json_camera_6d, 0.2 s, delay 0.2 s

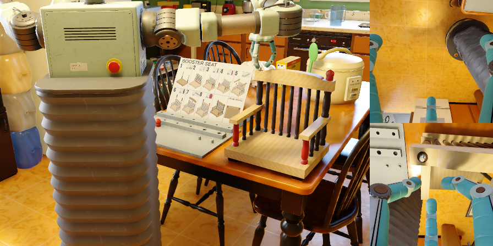R 296 -232 1573, 2 93 36, 47 31 -83, 35, tips 0 -25 147, 22 13 146, -22 13 146. L -513 -392 1714, 2 93 36, 100 -1 -2, 142, tips 0 82 147, 71 -41 147, -71 -41 147. Base. Camera 712, -2 -93 -36
{"right": {"position": [0.296, -0.232, 1.573], "rotation": [0.884, -0.186, 0.429, 0.467, 0.308, -0.829], "gripper": 0.035, "thumb": [0.000, -0.025, 0.147], "index": [0.022, 0.013, 0.146], "middle": [-0.022, 0.013, 0.146]}, "left": {"position": [-0.513, -0.392, 1.714], "rotation": [0.018, -0.362, 0.932, 1.000, -0.010, -0.023], "gripper": 0.142, "thumb": [0.000, 0.082, 0.147], "index": [0.071, -0.041, 0.147], "middle": [-0.071, -0.041, 0.147]}, "base": [0.000, 0.000, 0.000]}

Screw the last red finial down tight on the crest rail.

{"right": {"position": [0.177, -0.212, 1.646], "rotation": [0.890, -0.178, 0.420, 0.456, 0.315, -0.832], "gripper": 0.036, "thumb": [0.000, -0.025, 0.146], "index": [0.022, 0.013, 0.146], "middle": [-0.022, 0.013, 0.146]}, "left": {"position": [-0.513, -0.392, 1.714], "rotation": [0.018, -0.362, 0.932, 1.000, -0.011, -0.023], "gripper": 0.142, "thumb": [0.000, 0.082, 0.147], "index": [0.071, -0.041, 0.147], "middle": [-0.071, -0.041, 0.147]}, "base": [0.000, 0.000, 0.000]}
